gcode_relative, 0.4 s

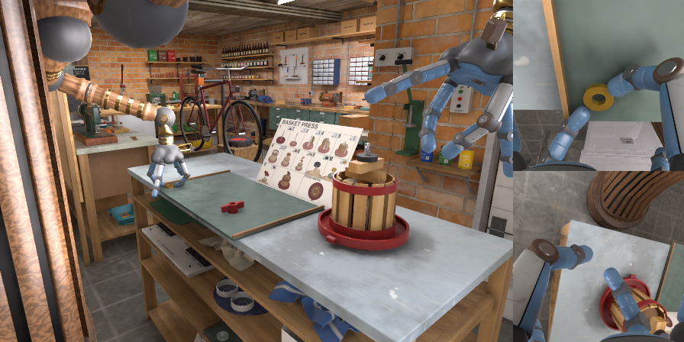R 456 -496 328, -39 23 -89, 53 85 -1, 27, tips 0 -24 179, 146 0 158, 0 23 179, -146 0 157. L 454 529 11, -1 1 -100, 67 -74 -1, 39, tips 0 28 163, 145 0 158, 0 -30 163, -145 0 159. Base. Camera -117 -721 439, 61 74 -27, 77 -64 -2

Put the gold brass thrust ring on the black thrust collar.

T1 G91 G1 X0.0 Y0.0 Z0.0 A0.0 B0.0 C0.0 S26.8
T2 G91 G1 X0.0 Y0.0 Z0.0 A0.0 B0.0 C0.0 S16.6
T2 M100 (thumb) 0.0 -1.0 -0.8
T2 M100 (middle) 0.0 0.7 -0.2
